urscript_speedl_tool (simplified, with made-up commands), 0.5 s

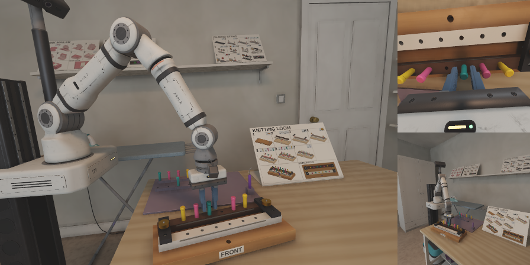R 13 318 532, 0 100 0, -97 0 -25, 25. Base. Camera 406, -1 15 99, 100 6 0

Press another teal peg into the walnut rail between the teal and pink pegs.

speedl(in_tool([-0.059, 0.010, -0.072, 0.00, 0.00, 0.00]), a=5)
rq_move(196)
set_base([0.000, 0.000, 0.000])
